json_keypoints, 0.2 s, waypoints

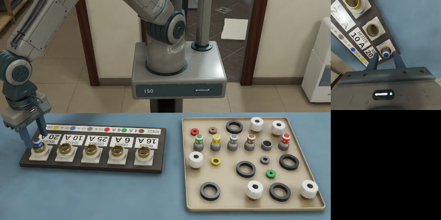R 498 -363 85, 0 -1 -100, 86 -51 1, 42. Base. Camera 1145 -11 710, -77 0 -64, 1 100 -1
{"arm": {"points": [497.8, -362.1, 204.5, 471.3, -347.4, 84.3, 525.0, -378.8, 84.8]}, "base": [0.0, 0.0, 0.000]}

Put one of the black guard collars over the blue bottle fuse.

{"arm": {"points": [505.1, -339.3, 228.4, 468.9, -320.1, 108.2, 542.1, -360.5, 108.7]}}
